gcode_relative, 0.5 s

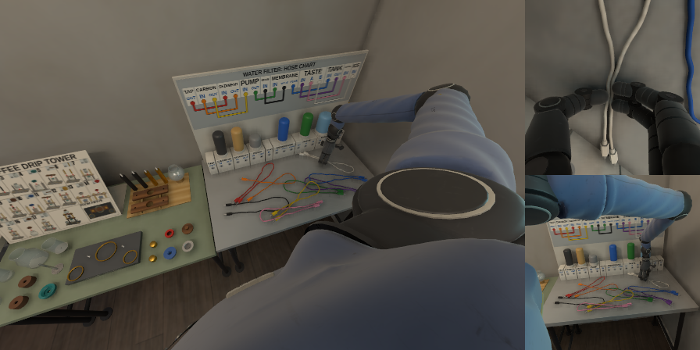R 571 -856 4, 0 0 -100, -50 86 0, 4, tips 0 -18 160, 15 8 162, -15 9 162. Base. Head -34 52. Camera 117 -54 906, 51 -35 -79, -57 -82 0

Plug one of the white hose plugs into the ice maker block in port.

G91 G1 X-1.9 Y0.9 Z18.4 A0.1 B0.1 C2.9 S0.0
M100 (thumb) 0.0 16.5 -9.3
M100 (index) 0.0 -7.3 -7.0
M100 (middle) 0.0 -9.3 -6.9
